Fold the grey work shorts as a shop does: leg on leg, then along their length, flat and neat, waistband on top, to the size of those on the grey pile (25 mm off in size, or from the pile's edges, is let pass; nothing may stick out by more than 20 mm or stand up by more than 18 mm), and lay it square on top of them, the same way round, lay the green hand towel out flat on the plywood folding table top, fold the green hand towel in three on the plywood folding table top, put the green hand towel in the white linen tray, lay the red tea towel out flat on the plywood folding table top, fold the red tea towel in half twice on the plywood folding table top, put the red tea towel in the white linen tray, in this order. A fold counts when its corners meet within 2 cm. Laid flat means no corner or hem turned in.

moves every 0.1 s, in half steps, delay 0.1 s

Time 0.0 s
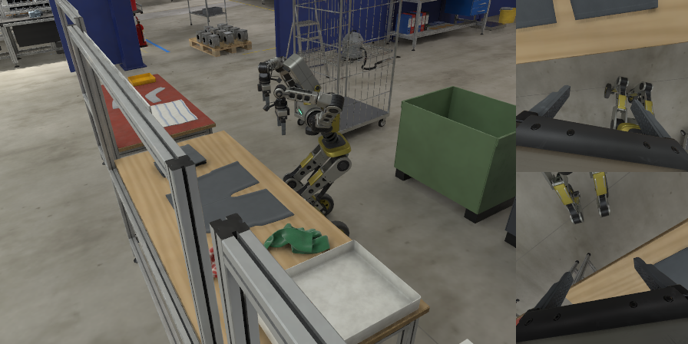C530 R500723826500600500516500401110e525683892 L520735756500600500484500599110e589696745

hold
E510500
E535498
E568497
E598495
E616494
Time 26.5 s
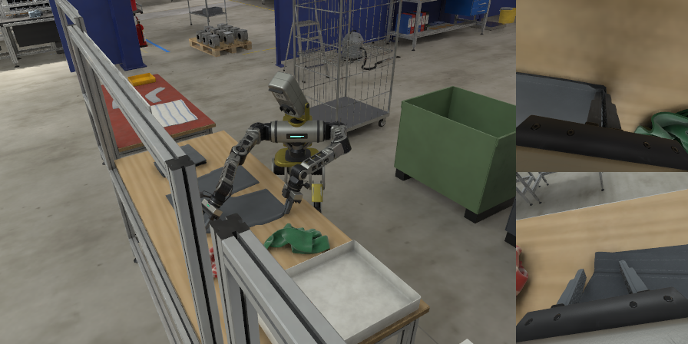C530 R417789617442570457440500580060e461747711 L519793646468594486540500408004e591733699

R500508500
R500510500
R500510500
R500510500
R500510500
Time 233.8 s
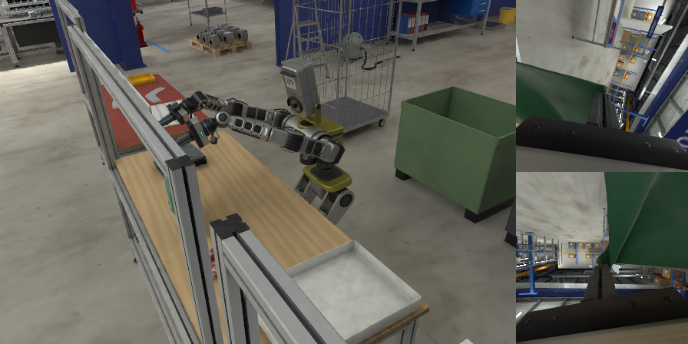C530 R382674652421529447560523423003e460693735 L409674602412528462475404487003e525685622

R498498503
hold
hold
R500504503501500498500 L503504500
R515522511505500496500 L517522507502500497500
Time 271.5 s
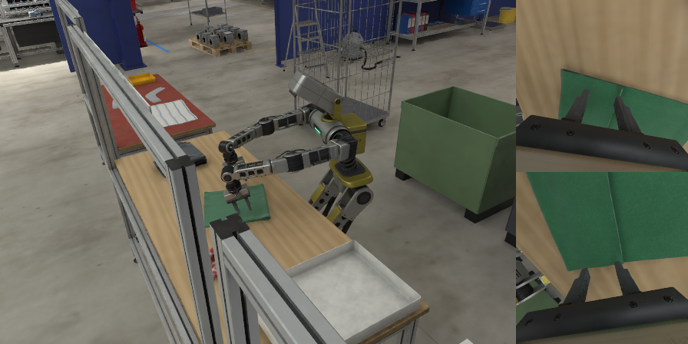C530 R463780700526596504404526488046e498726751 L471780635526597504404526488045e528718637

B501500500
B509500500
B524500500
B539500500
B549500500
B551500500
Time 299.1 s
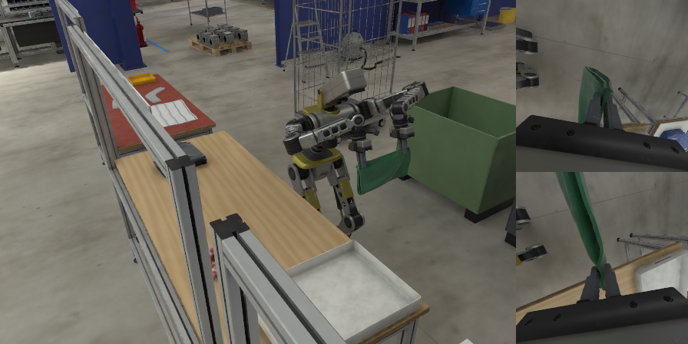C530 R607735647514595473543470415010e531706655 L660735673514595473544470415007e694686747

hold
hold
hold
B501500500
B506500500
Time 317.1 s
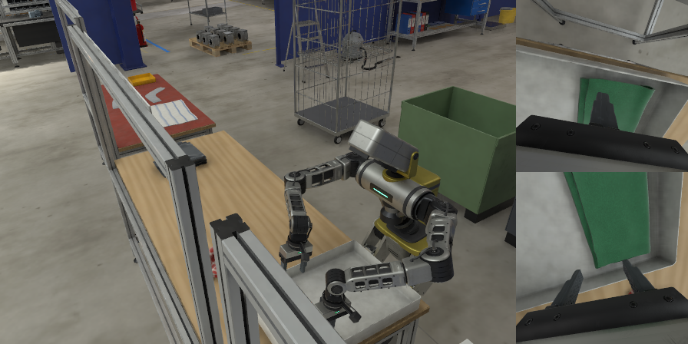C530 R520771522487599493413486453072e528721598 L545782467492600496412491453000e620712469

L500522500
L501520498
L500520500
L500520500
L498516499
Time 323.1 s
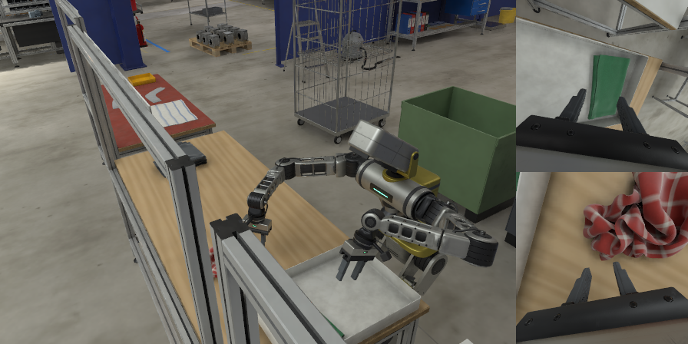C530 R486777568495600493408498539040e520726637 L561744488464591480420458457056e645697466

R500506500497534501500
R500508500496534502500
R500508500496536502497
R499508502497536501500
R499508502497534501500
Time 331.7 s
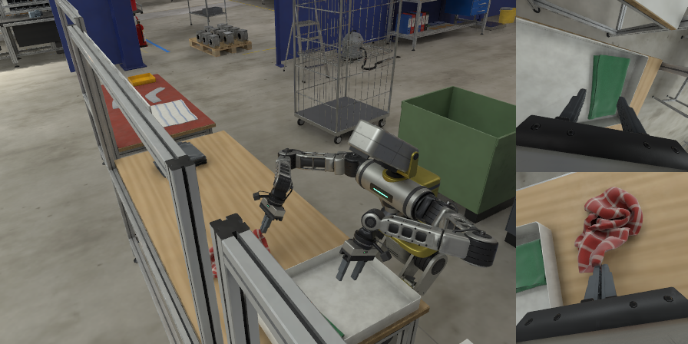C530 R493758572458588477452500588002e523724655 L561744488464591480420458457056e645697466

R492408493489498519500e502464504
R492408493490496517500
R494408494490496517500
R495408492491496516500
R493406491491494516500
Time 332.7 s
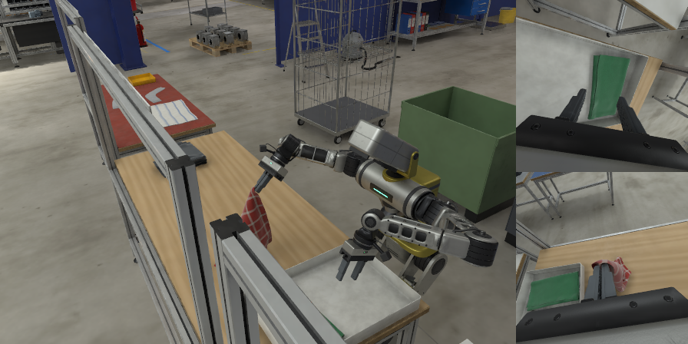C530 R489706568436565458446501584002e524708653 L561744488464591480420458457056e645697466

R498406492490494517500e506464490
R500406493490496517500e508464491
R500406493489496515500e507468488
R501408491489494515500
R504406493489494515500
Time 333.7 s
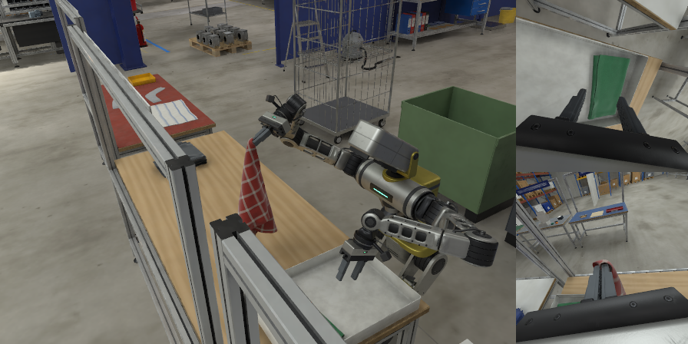C530 R490654564428537441437500578002e528689644 L561744488464591480420458457056e645697466

R513408489488492512500
R514410488490494513500
R514408488489494515500
R517408487488494512500
R519408488488494512500
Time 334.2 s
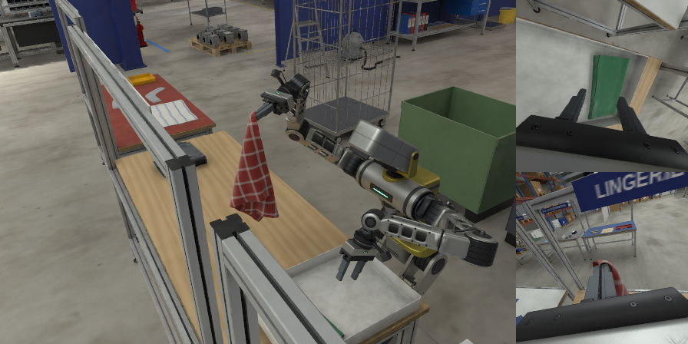C530 R494628560429523434432500573002e534678636 L561744488464591480420458457056e645697466

R520408486490494513500
R521408487490494513500
R521416487488494512500
R513450494493496508500
R503484499
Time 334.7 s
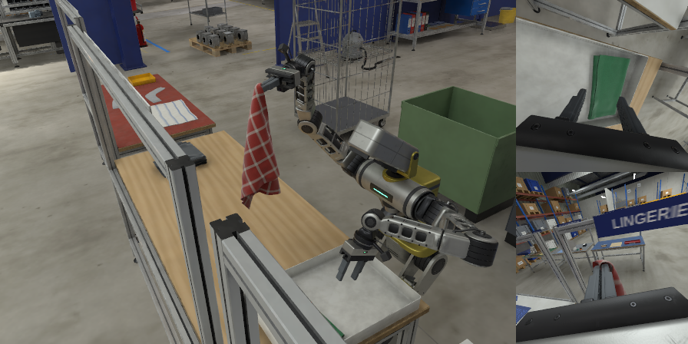C530 R500605557431510428428500569002e545666626 L561744488464591480420458457056e645697466

R497498501
hold
hold
hold
E497490
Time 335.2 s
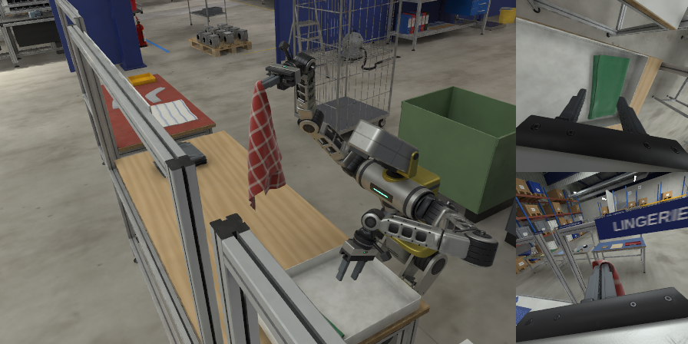C530 R500604557431509428428500569002e547665625 L561744488464591480420458457056e645697466

E490466
E481432
E472402
E467383
E467382
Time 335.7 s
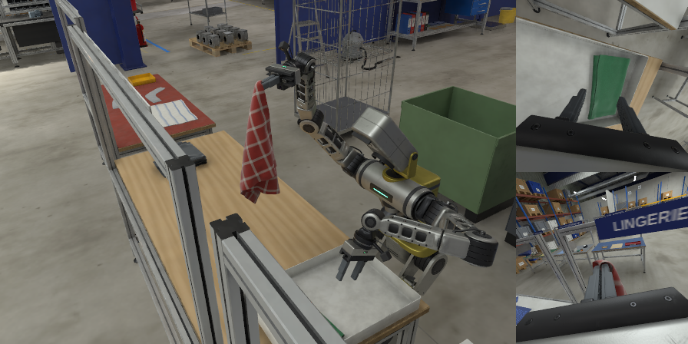C530 R500604557431509428428500569002e547665625 L561744488464591480420458457056e645697466

E472399
E481431
hold
hold
hold
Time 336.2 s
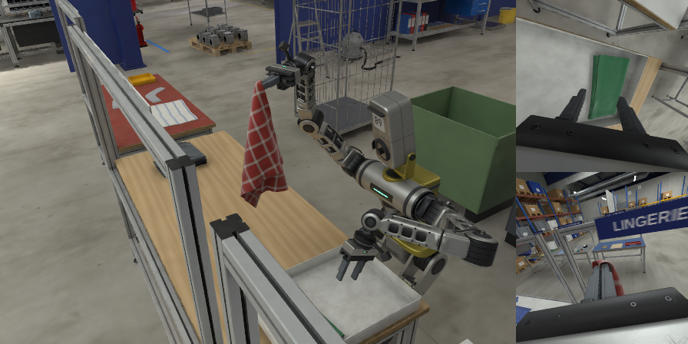C530 R500604557431509428428500569002e547665625 L561744488464591480420458457056e645697466

hold
hold
hold
hold
hold
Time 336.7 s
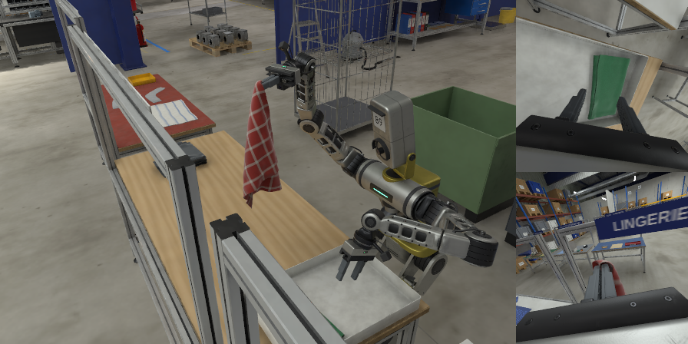C530 R500604557431509428428500569002e547665625 L561744488464591480420458457056e645697466

hold
hold
hold
hold
hold
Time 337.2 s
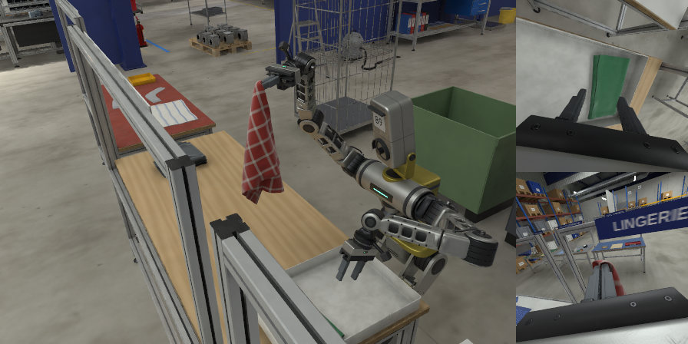C530 R500604557431509428428500569002e547665625 L561744488464591480420458457056e645697466

hold
hold
hold
hold
hold
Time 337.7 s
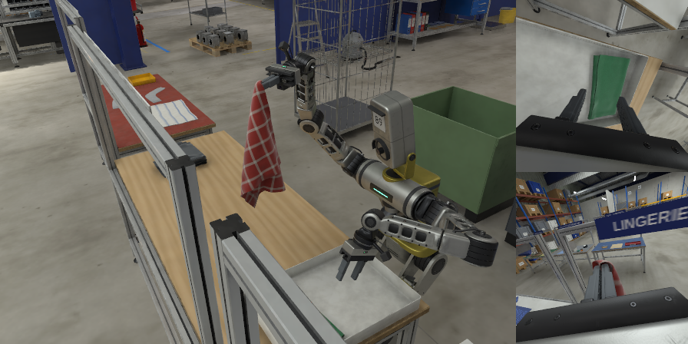C530 R500604557431509428428500569002e547665625 L561744488464591480420458457056e645697466

hold
hold
hold
hold
hold
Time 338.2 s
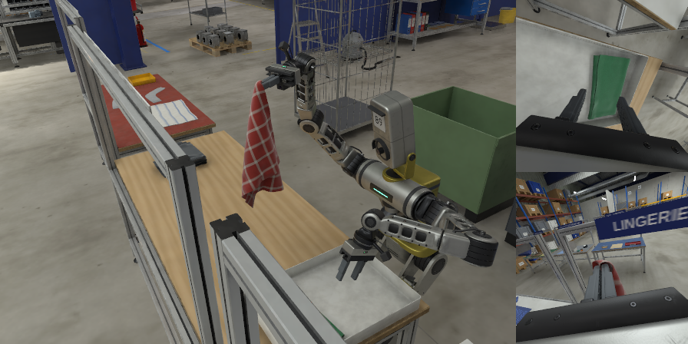C530 R500604557431509428428500569002e547665625 L561744488464591480420458457056e645697466

hold
hold
hold
hold
hold
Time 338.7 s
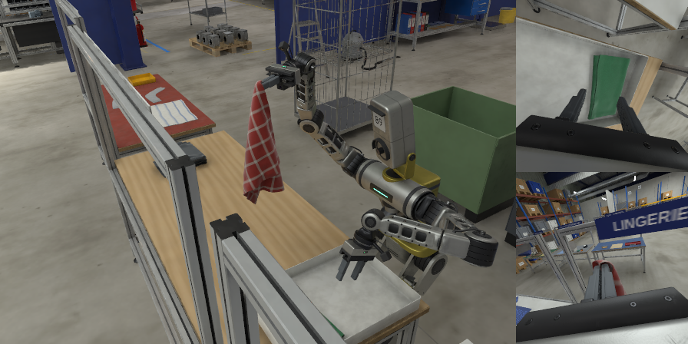C530 R500604557431509428428500569002e547665625 L561744488464591480420458457056e645697466

hold
hold
hold
hold
hold
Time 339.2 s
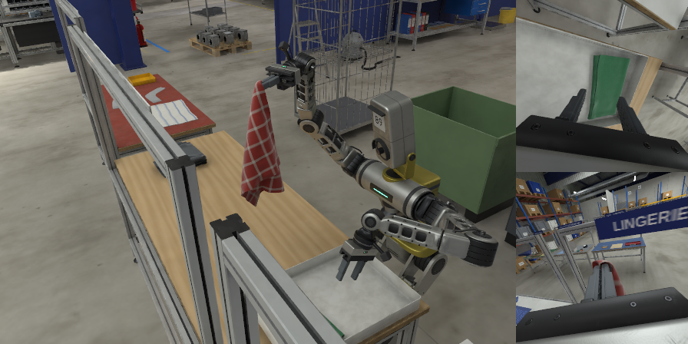C530 R500604557431509428428500569002e547665625 L561744488464591480420458457056e645697466

hold
hold
hold
hold
hold
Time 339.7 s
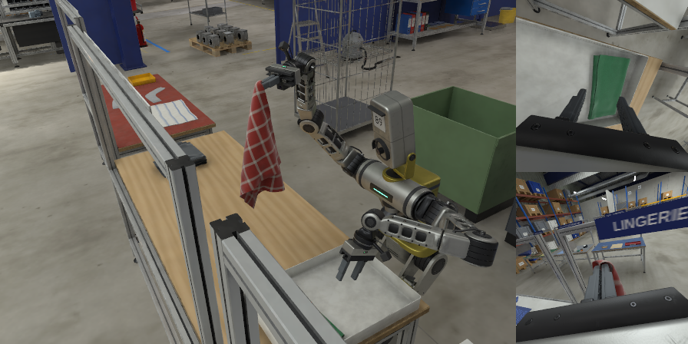C530 R500604557431509428428500569002e547665625 L561744488464591480420458457056e645697466

hold
hold
hold
hold
hold
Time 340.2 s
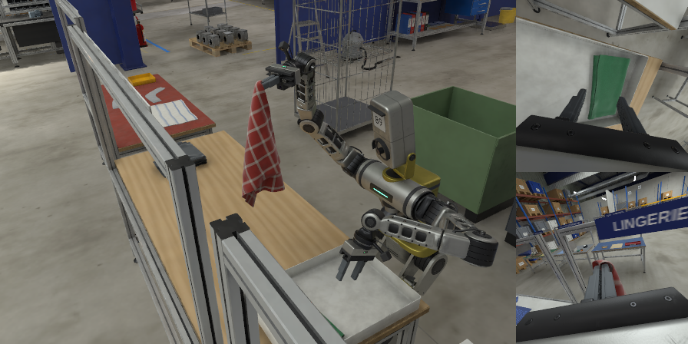C530 R500604557431509428428500569002e547665625 L561744488464591480420458457056e645697466

hold
hold
hold
hold
hold
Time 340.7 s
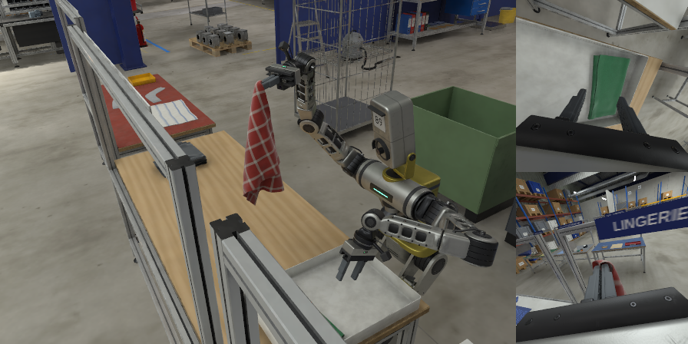C530 R500604557431509428428500569002e547665625 L561744488464591480420458457056e645697466

hold
hold
hold
hold
hold
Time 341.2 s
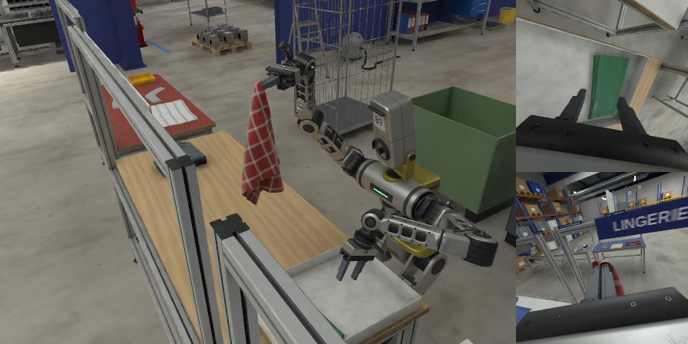C530 R500604557431509428428500569002e547665625 L561744488464591480420458457056e645697466

hold
hold
hold
hold
hold
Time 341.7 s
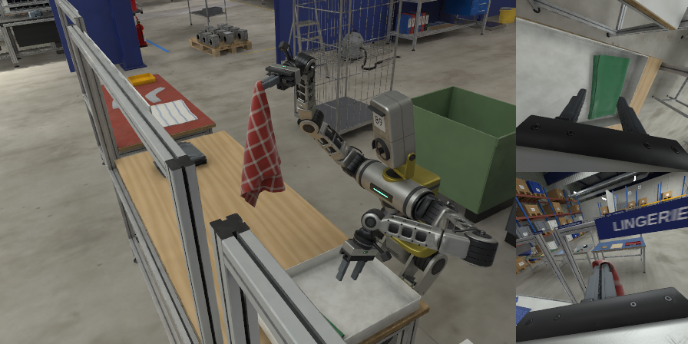C530 R500604557431509428428500569002e547665625 L561744488464591480420458457056e645697466

hold
hold
hold
hold
hold
hold
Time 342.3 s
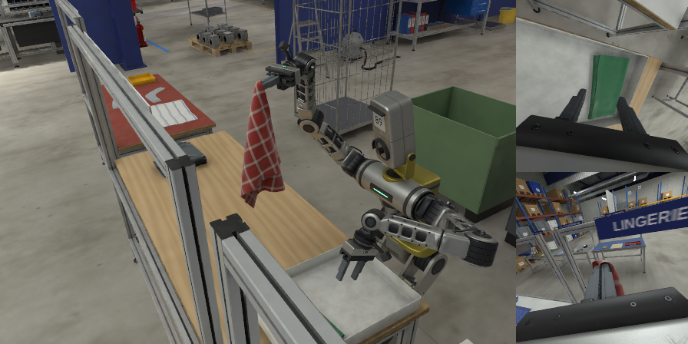C530 R500604557431509428428500569002e547665625 L561744488464591480420458457056e645697466

hold
hold
hold
hold
hold
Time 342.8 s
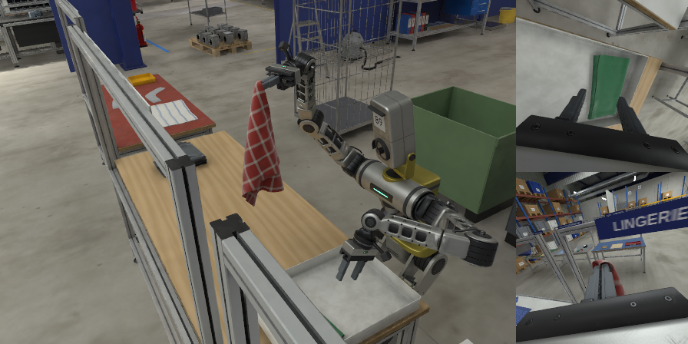C530 R500604557431509428428500569002e547665625 L561744488464591480420458457056e645697466

hold
hold
hold
hold
hold
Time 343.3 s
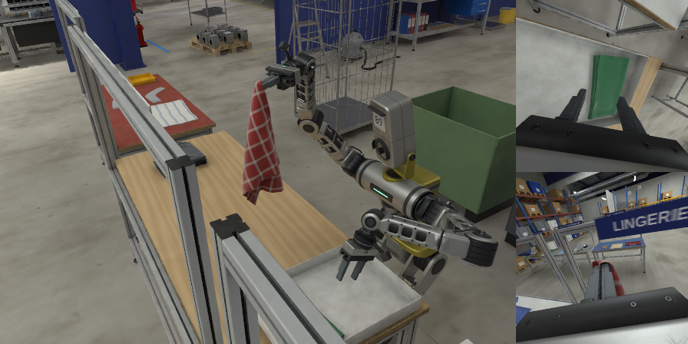C530 R500604557431509428428500569002e547665625 L561744488464591480420458457056e645697466

hold
hold
hold
hold
hold
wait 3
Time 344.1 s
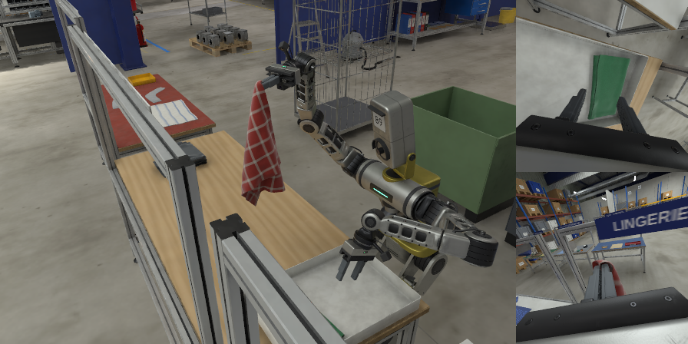C530 R500604557431509428428500569002e547665625 L561744488464591480420458457056e645697466

hold
hold
hold
hold
hold
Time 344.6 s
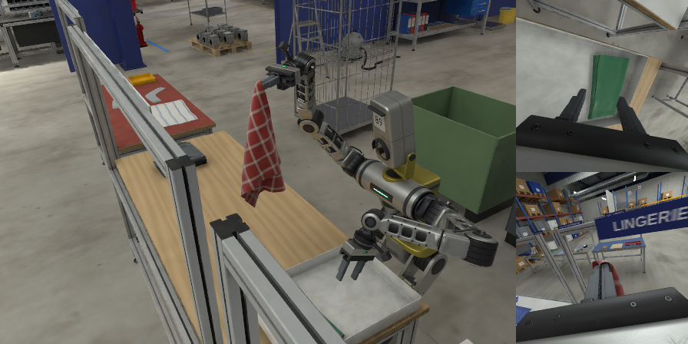C530 R500604557431509428428500569002e547665625 L561744488464591480420458457056e645697466

hold
hold
hold
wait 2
R497508495489504494500 L495484509512498508500
R494516492480510485500 L488468517524494516500
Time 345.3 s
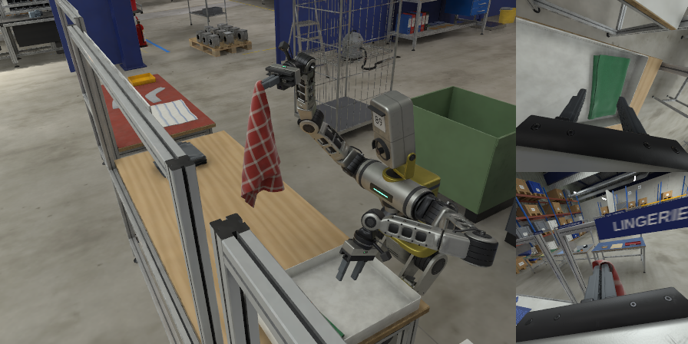C530 R500604557431509428428501569002e547665625 L561744489463591481420458456056e645697466

R491520491477512482500 L485464520527492520500
R492520491477512482500 L484464522529494520500
R492520491477512482500 L485464525529494520500
R492518491478512482500 L485464525527492520500
R492518491478512482500 L485464525527492520500
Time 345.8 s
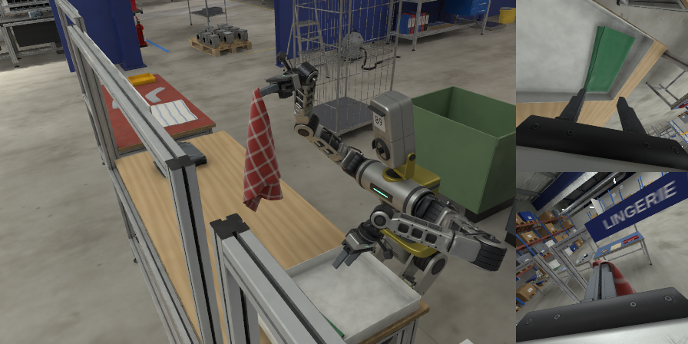C530 R497610554424506435439528574002e542669626 L557733495447585501432458440056e651700465

R493520489477512482500 L485466527529494520500
R493520489477512482500 L483466526529494520500
R492518491478512482500 L482466528527494520500
R492518491478512482500 L484466528527494521500e515504501
R492520491477512482500 L484466530528494522500
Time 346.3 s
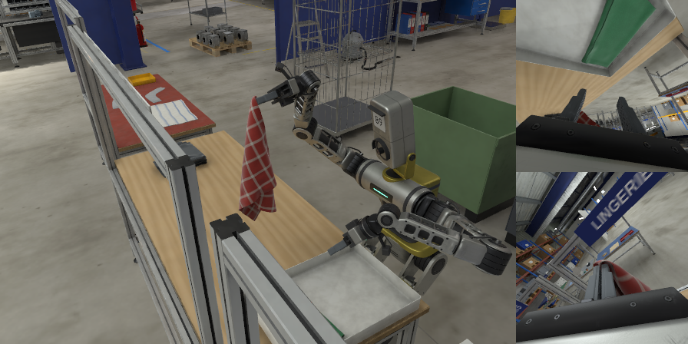C530 R495615552418506443454553571002e540671624 L553724502431570518444465425056e654703465

R495520490477512482500 L484466530529494520500
R495520490478512482500 L484468530527494520500
R492520491478512482500 L483468532527492520500
R492518491477512482500 L482468534527492520500
R492518491477512482500 L480468535527494520500
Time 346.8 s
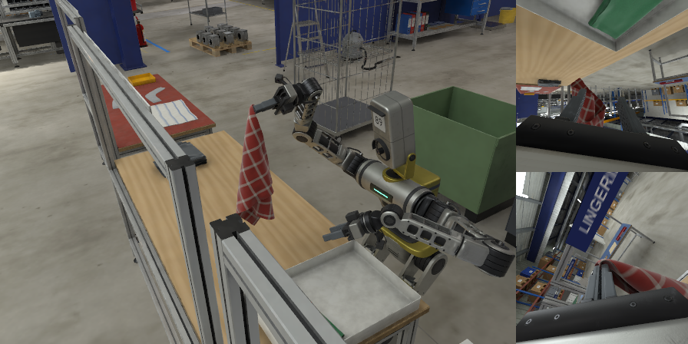C530 R493620549413509451473575561002e540673620 L548715511418549529455477414056e656704464

R493520489478512482500 L480470535527494520500
R492520491478512482500 L482470536528494522500
R492518491477512482500 L481470538528494522500
R494518492477512482500 L480470540527492520500
R494518492478512482500 L481470538526494517500e466502499
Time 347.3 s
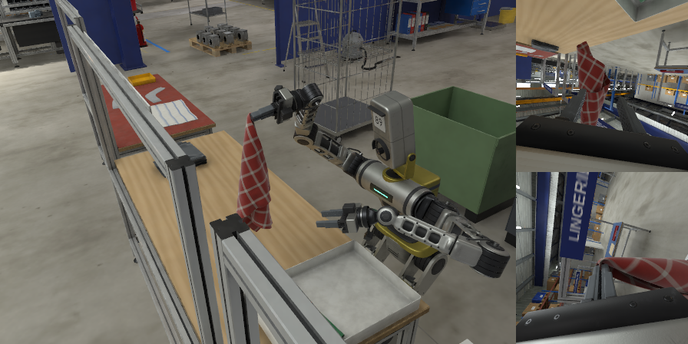C530 R492626546410514458494589545002e540674615 L542706521409524533464493407056e653705464

R496512494 L488482523517498512500
R499504497497502497500
L500498500502498501500
hold
hold
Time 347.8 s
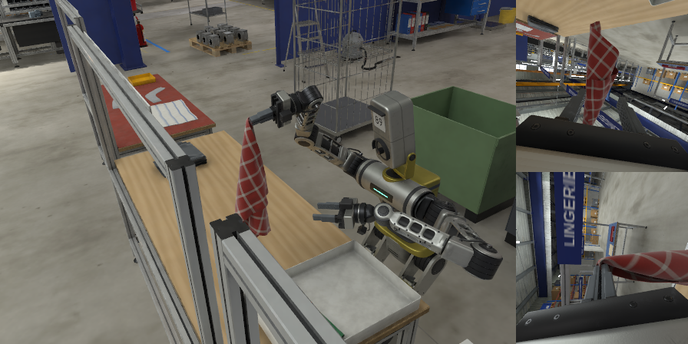C530 R491628545410517461502593538002e541674613 L540703525407514533467500406056e648706464

hold
hold
hold
hold
hold
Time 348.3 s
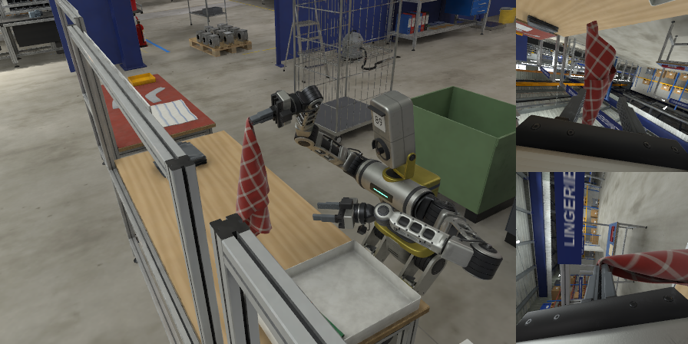C530 R491628545410517461501593538002e541674613 L540703525407514533467500406056e648706464

hold
hold
hold
hold
hold
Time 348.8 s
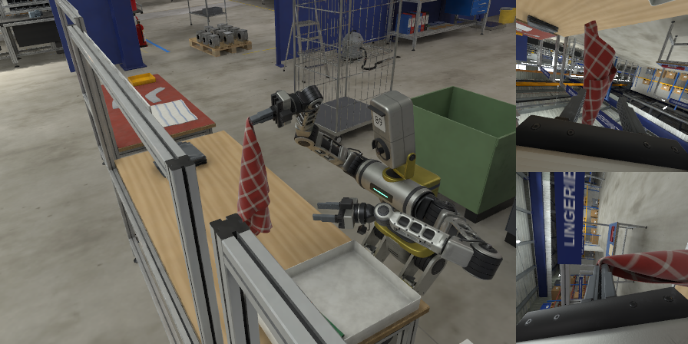C530 R491628545410517461501593538002e541674613 L540703525407514533467500406056e648706464

hold
hold
hold
hold
hold
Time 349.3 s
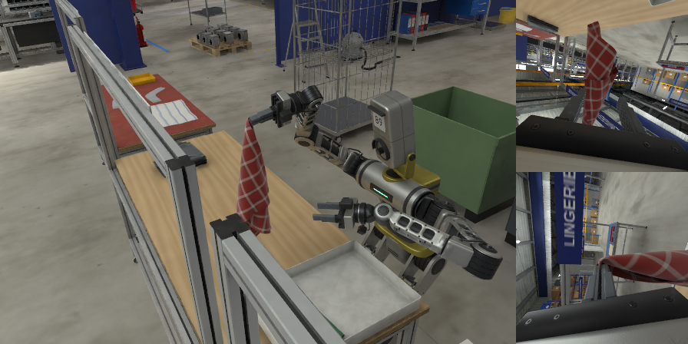C530 R491628545410517461501593538002e541674613 L540703525407514533467500406056e648706464

hold
hold
hold
hold
hold
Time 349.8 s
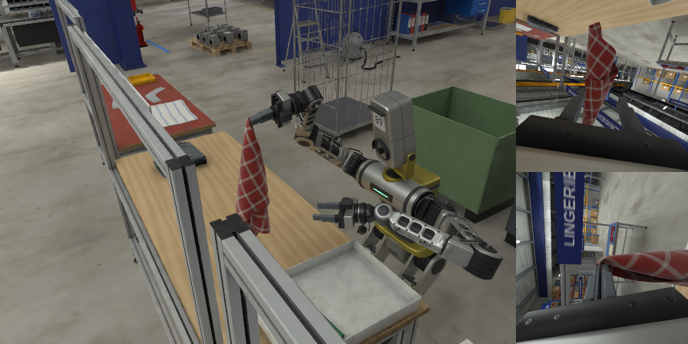C530 R491628545410517461501593538002e541674613 L540703525407514533467500406056e648706464

hold
hold
hold
hold
hold
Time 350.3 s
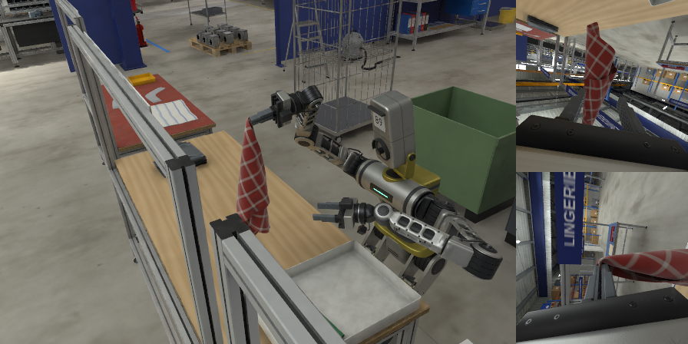C530 R491628545410517461501593538002e541674613 L540703525407514533467500406056e648706464

hold
hold
hold
hold
hold
